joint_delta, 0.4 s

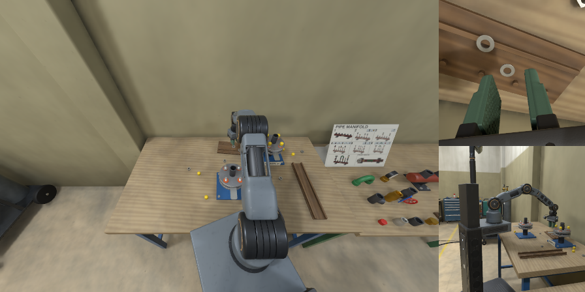R joints 20 59 67 0 54 156, 602 -198 919, -1 1 -100, -7 100 1, 28. Torso joints 583. Base. Head -21 48. Camera 14 138 1610, 63 -24 -74, -36 -93 0

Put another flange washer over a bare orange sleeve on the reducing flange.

R500614349500532548500
